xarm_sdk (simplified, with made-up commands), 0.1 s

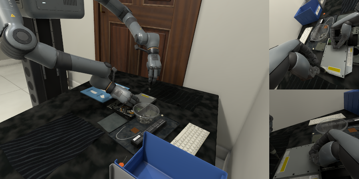R 470 158 533, 25 74 -63, 95 -32 1, 0, tips 17 43 122, 24 54 125, 6 44 71, -13 41 63. L 483 273 625, 0 4 -100, -72 70 2, 8, tips 17 -34 123, 25 -58 124, 6 -59 124, -14 -43 56. Base. Camera 883 -468 960, -50 74 -44, 81 59 7
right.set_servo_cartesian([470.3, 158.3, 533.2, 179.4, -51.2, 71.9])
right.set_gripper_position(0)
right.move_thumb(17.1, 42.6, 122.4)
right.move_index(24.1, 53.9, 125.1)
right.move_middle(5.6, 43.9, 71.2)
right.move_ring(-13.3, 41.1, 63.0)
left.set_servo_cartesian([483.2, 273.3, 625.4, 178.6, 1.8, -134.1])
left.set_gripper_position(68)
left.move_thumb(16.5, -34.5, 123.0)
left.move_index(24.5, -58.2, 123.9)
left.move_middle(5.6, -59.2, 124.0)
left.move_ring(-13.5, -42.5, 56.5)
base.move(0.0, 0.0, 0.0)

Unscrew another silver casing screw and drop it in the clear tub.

right.set_servo_cartesian([470.6, 158.1, 532.1, 179.4, -51.1, 71.9])
right.set_gripper_position(2)
right.move_thumb(16.2, 43.5, 122.3)
right.move_index(24.0, 51.5, 124.3)
right.move_middle(5.6, 43.9, 71.6)
right.move_ring(-13.2, 41.1, 62.9)
left.set_servo_cartesian([483.7, 268.8, 627.2, 179.7, 0.8, -156.1])
left.set_gripper_position(0)
left.move_thumb(21.9, -69.5, 105.1)
left.move_index(23.5, -39.7, 115.7)
left.move_middle(5.6, -39.7, 113.3)
left.move_ring(-13.4, -42.4, 56.6)
base.move(0.0, 0.3, 0.0)
